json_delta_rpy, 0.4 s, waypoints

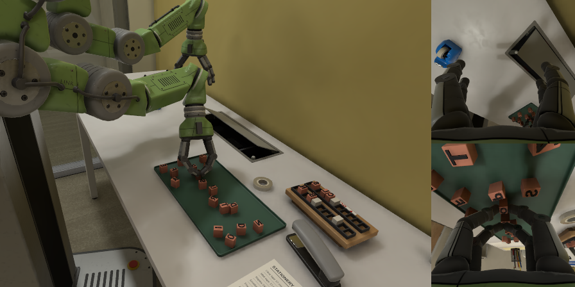R 359 -37 36, 2 -47 -88, 100 4 0, 10, tips 18 -12 146, 18 14 146, -18 7 144, -18 -7 144. L 409 422 161, 0 0 -100, 86 -50 0, 126, tips 18 74 147, 18 -74 147, -18 -74 147, -18 74 147. Base. Camera 233 -717 504, 21 85 -48, 98 -21 6

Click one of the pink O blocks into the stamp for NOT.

{"right": {"position": {"x": 0.6, "y": -1.2, "z": 25.7}, "rotation": {"roll": 0.4, "pitch": 0.0, "yaw": 0.8}, "grip": 0.00, "thumb": {"thumb_x": 0.0, "thumb_y": 6.1, "thumb_z": -2.2}, "index": {"index_x": 0.0, "index_y": -10.0, "index_z": -3.0}, "middle": {"middle_x": 0.0, "middle_y": -2.8, "middle_z": -1.3}, "ring": {"ring_x": 0.0, "ring_y": 4.1, "ring_z": -1.0}}, "left": {"position": {"x": -0.2, "y": -0.3, "z": 0.2}, "rotation": {"roll": -0.3, "pitch": -0.1, "yaw": 0.0}}}
